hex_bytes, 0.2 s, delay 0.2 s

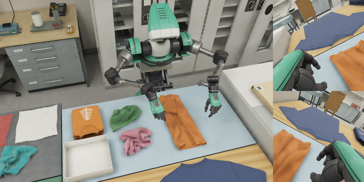R 162 1143 888, 28 96 -7, 27 -15 -95, 20, tips 15 23 125, 15 71 126, 6 44 74, -10 40 66, -22 39 59. L 460 1145 922, -21 96 -20, -24 15 96, 21, tips 15 -22 125, 16 -72 126, 6 -44 74, -10 -40 66, -22 -39 59. Base. Camera 2077, 0 71 70, 100 1 0

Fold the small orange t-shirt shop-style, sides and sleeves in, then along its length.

800800800800800800CB4800800800800800800800800800800800800800800800800800800800800800C6D8008008008008008008008008008008008008008008008AC800800
